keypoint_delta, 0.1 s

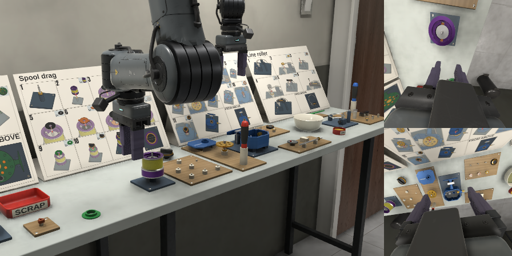R 124 222 1458, 0 100 0, 75 0 66, 94. L -142 347 1036, 0 100 0, 61 0 -79, 36. Camera 1254, 0 27 96, 100 0 0

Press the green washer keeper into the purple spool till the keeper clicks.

R500500500500500501500499501 L473510459498500498502500501
